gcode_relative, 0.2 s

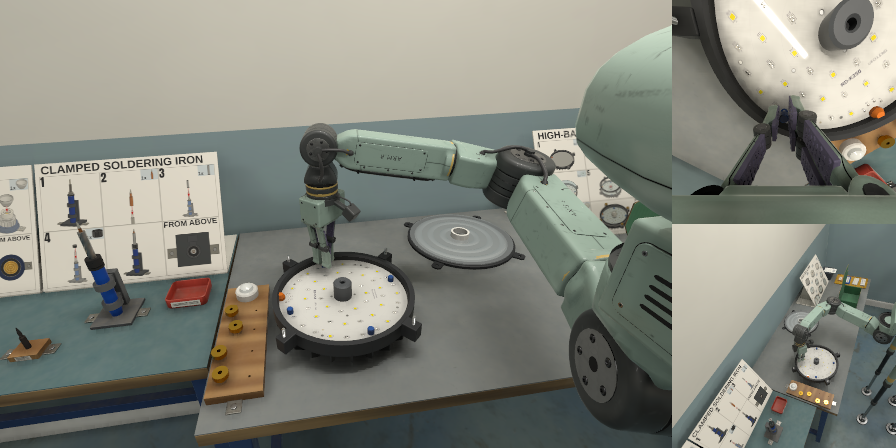R 671 274 83, 0 0 -100, -69 72 0, 11. Base. Camera 51 324 493, 88 -11 -47, -14 -99 -4

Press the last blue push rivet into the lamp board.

G91 G1 X0.0 Y0.0 Z-5.3 A0.0 B0.0 C0.0 S0.3
